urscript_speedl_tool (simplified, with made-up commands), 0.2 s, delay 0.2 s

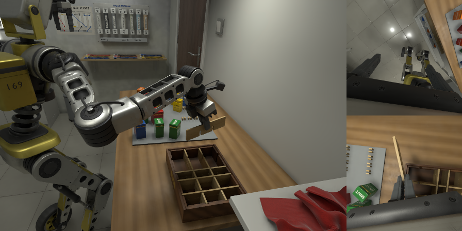R 132 356 599, 36 91 21, 50 0 -86, 4. L -569 96 1117, 0 100 0, 84 0 -55, 110. Base. Camera 507, 2 47 88, 100 -4 0

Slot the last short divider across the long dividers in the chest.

right: speedl(in_tool([-0.096, 0.049, 0.065, -0.18, 0.01, 0.33]), a=5)
right: rq_move(254)
left: speedl(in_tool([0.000, 0.000, 0.000, 0.00, 0.00, 0.00]), a=5)
left: rq_move(0)
set_base([0.000, 0.000, 0.00])
